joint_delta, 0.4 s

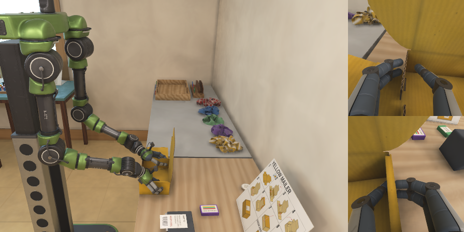R joints -12 -10 85 31 -31 69, 532 -149 853, 70 -27 -66, -16 -96 22, 11, tips 0 -41 148, 12 -12 126, -12 -14 129. L joints -10 -10 76 94 -31 1, 546 107 875, 91 0 -42, 1 -100 1, 25, tips 0 27 149, 12 -14 145, -12 -15 144. Torso joints 775. Base. Camera 535 -1234 1739, 4 92 -39, 100 -3 3

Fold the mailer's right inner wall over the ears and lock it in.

R494504481491529498489t500510499i500495496m500496498 L501502494510500487555t500536497i500480502m500480502 B500500500
